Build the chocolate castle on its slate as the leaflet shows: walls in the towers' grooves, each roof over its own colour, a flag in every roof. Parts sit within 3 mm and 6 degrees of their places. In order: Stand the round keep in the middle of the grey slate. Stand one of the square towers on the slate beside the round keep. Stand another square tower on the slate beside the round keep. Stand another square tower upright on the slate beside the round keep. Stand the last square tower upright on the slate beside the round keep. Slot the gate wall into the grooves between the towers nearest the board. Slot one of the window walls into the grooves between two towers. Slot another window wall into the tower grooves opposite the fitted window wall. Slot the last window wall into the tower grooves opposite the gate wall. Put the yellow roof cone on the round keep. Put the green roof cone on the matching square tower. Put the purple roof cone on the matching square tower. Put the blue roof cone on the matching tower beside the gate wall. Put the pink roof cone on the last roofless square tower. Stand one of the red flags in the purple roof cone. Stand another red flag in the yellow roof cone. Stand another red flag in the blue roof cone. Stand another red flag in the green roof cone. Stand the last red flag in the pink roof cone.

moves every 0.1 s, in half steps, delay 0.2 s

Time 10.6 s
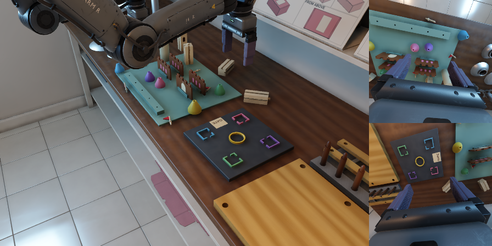C538 R532615479500600500450500587094e466572418 L447636566500600500451500587094e381586503

hold
R506496501501498497500
R520486506500494488500
R548466514500484474500
R574442526502472458500
R591420536503462446500
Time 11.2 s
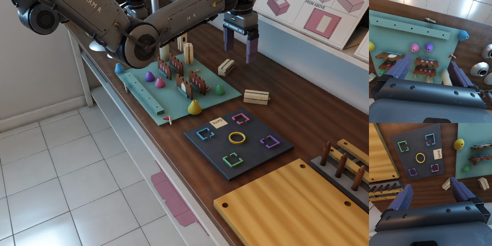C538 R539609481514599501443508582094e468571417 L447637566500600500451500587094e381586503

R591406548500452438500
R579398559498442435500
R558404563493434435500e569460452
R532420560489430443500e571452444
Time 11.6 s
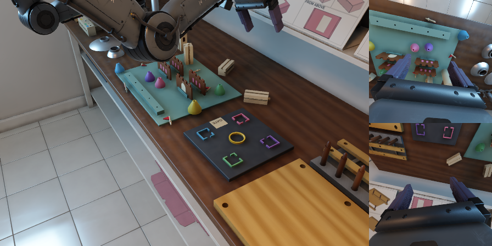C538 R556591491551585511428534560094e481565410 L447636566500600500451500587094e381586503

R511446550486432452500e562452445
R492474536482436462500e552456447
R481498519480444473500e542460451
R482510505482454483500e533464459
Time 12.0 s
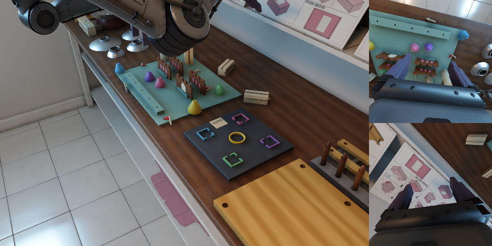C538 R559579502568565534428567517094e495555399 L447637566500600500451500587094e381586503

R484516498485468491500e522474471
R488514496490480495500e512484482
hold
R500502500
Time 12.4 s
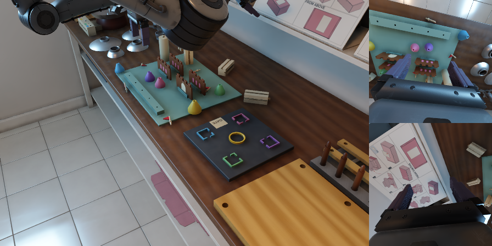C538 R556581502564563544434574490094e500549392 L447636566500600500451500587094e381586503

hold
hold
hold
R499502498497498499500
R494510494493490497500e507490488
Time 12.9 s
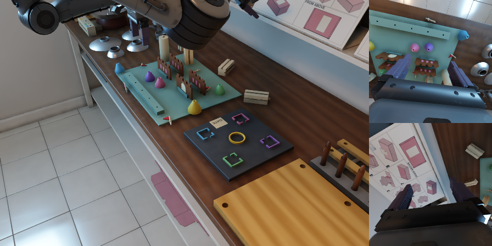C538 R556581502564563544434574490094e500549392 L447636566500600500451500587094e381586503

R489522483488480496500e515478476
R483540466479470497500e521468463
R476560444471462500500e523460451
R468580414463458505500e524450441
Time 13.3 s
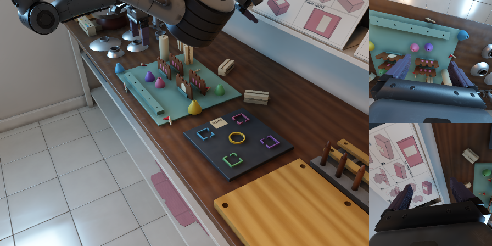C538 R553586498559566547438574473094e503544387 L447637566500600500451500587094e381586503

R461596375457458514500e520446432
R458604336450462523500e516442425
R453600306449468531500e510440424
R447586291451478534500e502444427
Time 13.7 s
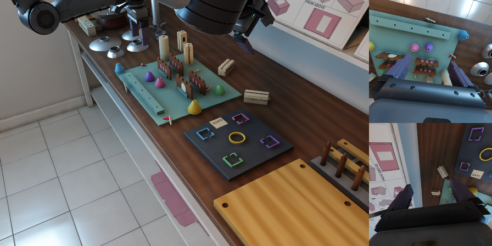C538 R545606472539584538447554435094e507533372 L447636566500600500451500587094e381586503

R441566292455488537500e497450433
R437546312462494537500e493458442
R444528348469498532500e491470453
R457516394478500524500e493480471
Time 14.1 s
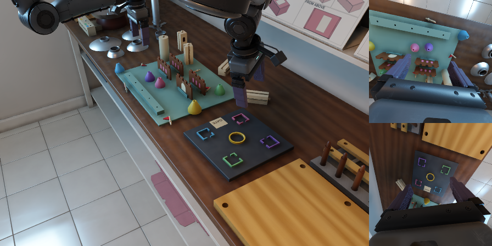C538 R533621428512599510447515417094e507522356 L447637566500600500451500587094e381586503

R476506444488502515500e498490489
R492502481
R498500497498500501500
hold
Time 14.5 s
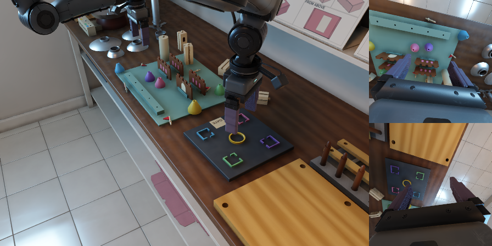C538 R527623413500600500445500416094e506520352 L447637566500600500451500587094e381586503

R501500502
hold
L501496504503504501500
L504488514507510500500
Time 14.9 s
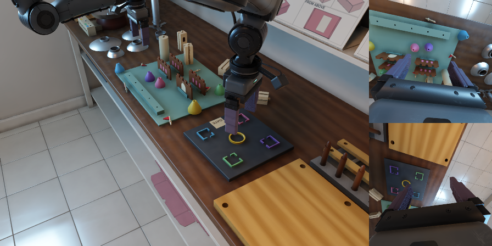C538 R527623413500600500445500416094e506520352 L447636566500600500451500587094e381586503

L508478523513518501500
L514468532518526502500
L518460538524536504500
L521450543529544505500
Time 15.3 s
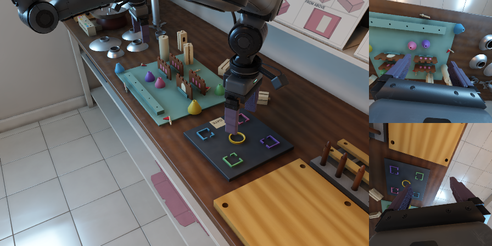C538 R527623413500600500445500416094e506520352 L449632570499600509463491592094e379586508

L523446542533550507500
L525444539534554509500
L528446532536556512500
L528450525538556514500
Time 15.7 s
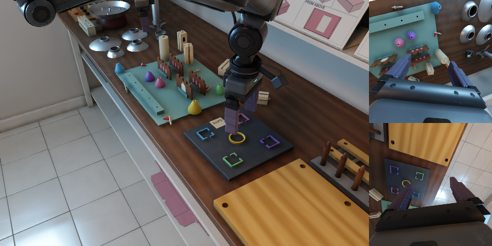C538 R527623413500600500445500416094e506520352 L454620579502594533499467594094e374583520

L524460518536554515500
L517472511533554517500
L507486503529552519500
L492500498526552521500e460446571
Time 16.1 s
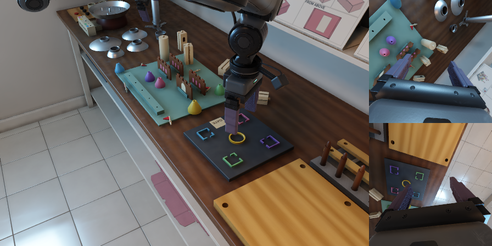C538 R527623413500600500445500416094e506520352 L459611584510582556541446573094e365575537

L476512496522550524500
L459524496519546528500
L442534495514542532500e460436552
L425540499509538532500e460432545
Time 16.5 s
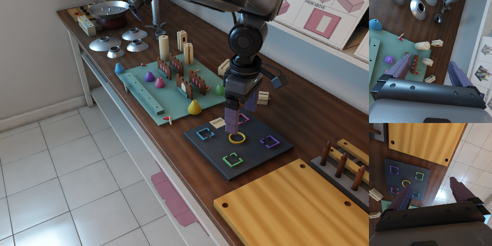C538 R527623413500600500445500416094e506520352 L454614583518574565574446541094e356562552

L411540506506532534500e460434541
L402538507504528536500e464436533
L398534509503522534500e467440526
L398530509499518532500e470446520
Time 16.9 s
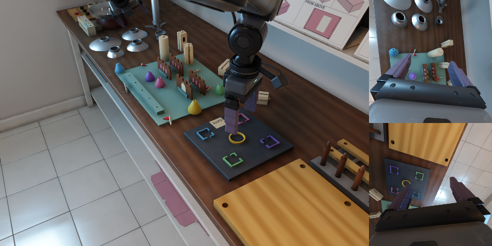C538 R527623413500600500445500416094e506520352 L435622583516575565593467516094e347546561

L406524509497514528500e475452516
L416516510499510524500e479460511
L429512508499506520500e484468508
L447508506497504514500e489474505
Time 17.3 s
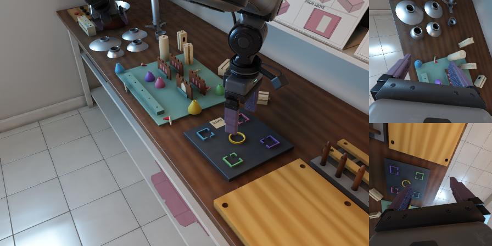C538 R527623413500600500445500416094e506520352 L412628585505577563599490504094e341535565

L467504505498502508500
hold
L497502499
hold
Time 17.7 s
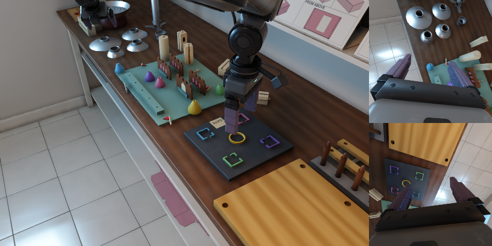C538 R527623413500600500445500416094e506520352 L406628586502578562600495503094e339531566

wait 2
L499500503
L497500507497500502500
L492502513492502503500e503484505
L486504519489502502500e501472509
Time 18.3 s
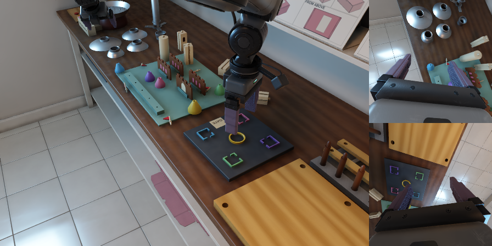C538 R527623413500600500445500416094e506520352 L406629587502579561600496503094e339531566

L479504526488500503500e500466512
L471502529484498505500e496462512
L461498532482498505500e491456508
L451498534479494504500e490452507
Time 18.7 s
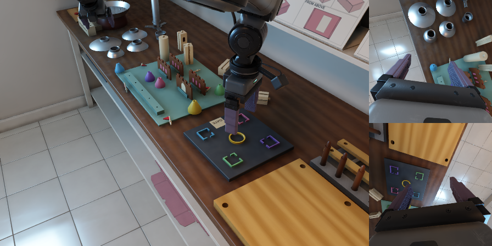C538 R527623413500600500445500416094e506520352 L400629593499585552600499503094e339524568

L441494534476490504500e483450504
L435490528474488500500e475450498
L430488521473486499500
L431488514473482499500
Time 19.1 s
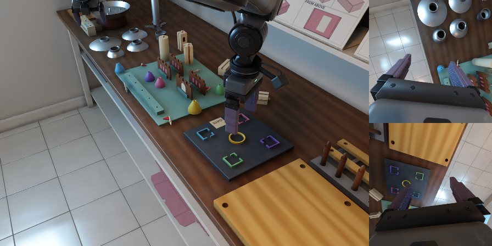C538 R527623413500600500445500416094e506520352 L389628599495593538600501510094e335513569

L432488506472482497500
Re498500501 L440488499474482493500e466474484
L445488493476482492500e467480483
L454490487476480492500e469486482
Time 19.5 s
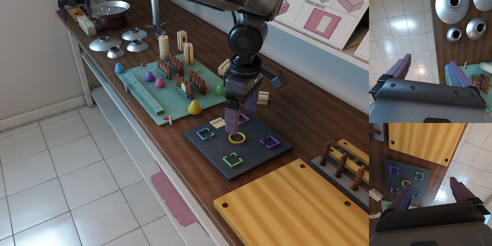C538 R527623413500600500445500416094e506520352 L374625600494598518597502522094e328506566

Re499500498 L460492486481484493500e473492484
L475494488486490493500e480496487
L487496492490492495500e491498494
L491500494e497498495
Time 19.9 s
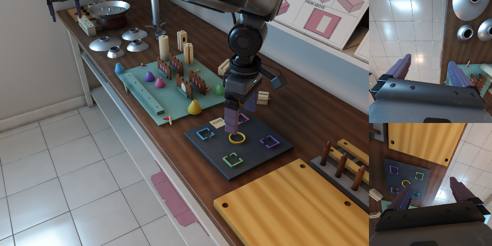C538 R527623413500600500445500416094e506520352 L365623597499600502594500534094e322504563

Le499498498
L500500500499500498500
L501500502
hold
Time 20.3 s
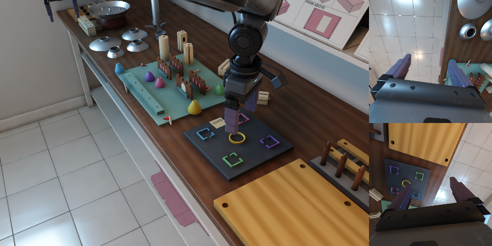C538 R527623413500600500445500416094e506520352 L365623597500600500593500536094e322504563

B502500498
B510499492
B523498482
B536496471
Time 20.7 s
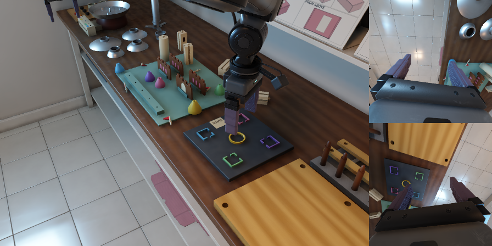C538 R528624412500600500445500417094e507520352 L367624598500600500594500535094e324504564

B546494461
B554493455
B559493451
B561492450
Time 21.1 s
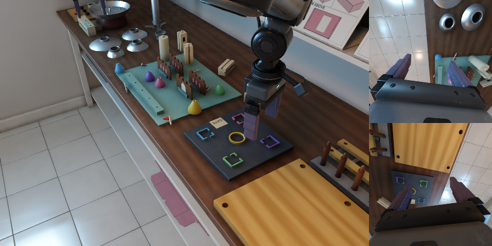C538 R546623403500600500434500425094e515520346 L410624607500600500598500522094e357504577

B559492451
B555493455
B547494461
B537496469
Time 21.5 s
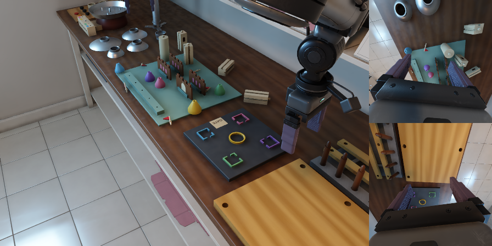C538 R562623391500600500425500434094e525520338 L455623611500600500600500509094e404504590

B525497479
B512499490
hold
hold
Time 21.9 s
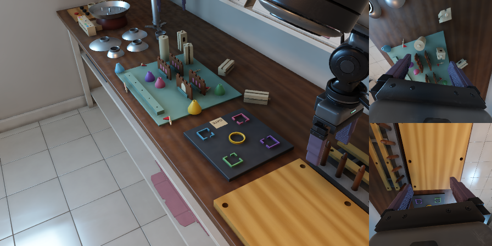C538 R571623384500600500421500439094e530520333 L479623611500600500600500502094e426504593

hold
hold
hold
hold
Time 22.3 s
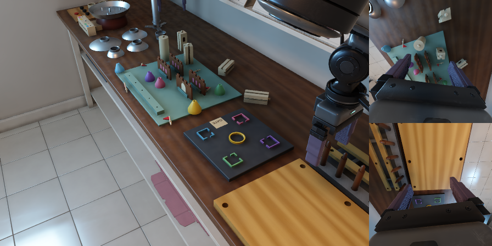C538 R570623384500600500421500439094e529520334 L477623611500600500600500502094e425504593

R500506500e500506500 L500506500e500506500
R500522500e500522500 L500522500e500522500
R500536500e500536500 L500536500e500536500
R499538498e500540500 L500538500e500540500
R500530500e499532498 L500530500e497532499
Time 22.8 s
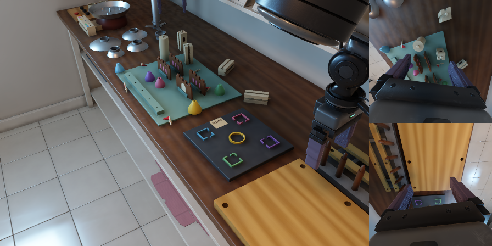C538 R570629384500600500421500439094e529524334 L477629611500600500600500502094e426508593

R500516500 L500516500e497518499
hold
hold
hold
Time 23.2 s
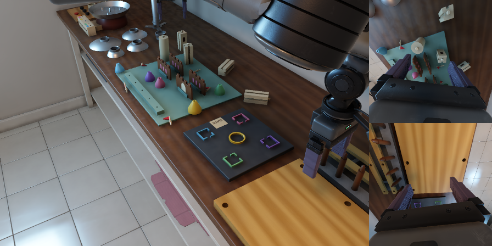C538 R570632384500600500421500439094e529529333 L478632611500600500600500502094e425513593

hold
L497492499500500500474
L493488500
L478502503
L462524501
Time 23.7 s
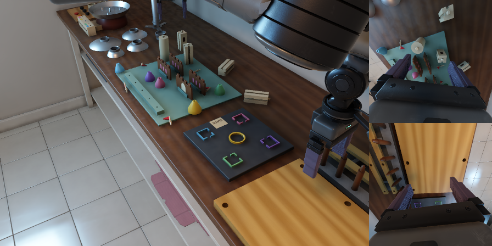C538 R570632384500600500421500439094e529529333 L477631611500600500600500502094e424512593

L457542500
L462552501
L469552501
L478548500
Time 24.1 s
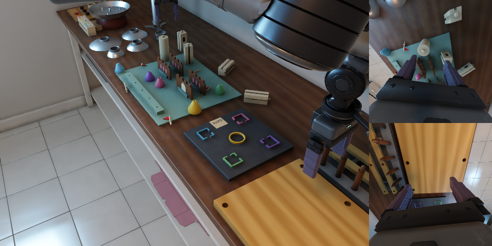C538 R570632384500600500421500439094e529529333 L469637611500600500600500502068e424512593

L488538500
L497530499
L500520500
L499512498
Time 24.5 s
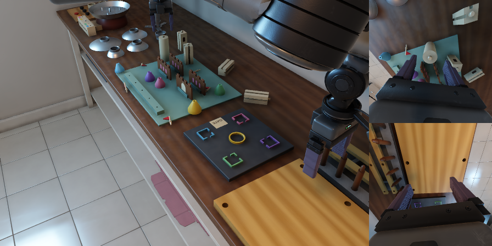C538 R570632384500600500421500439094e529529333 L465647611500600500600500502068e428515594

L498506501
hold
hold
hold
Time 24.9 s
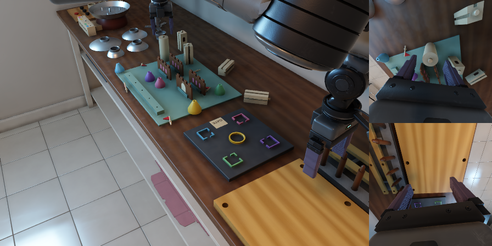C538 R570632384500600500421500439094e529529333 L465650611500600500600500502068e429516594

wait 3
L502506499
L501516497
L499530496
L499540496501500502500
L499542498
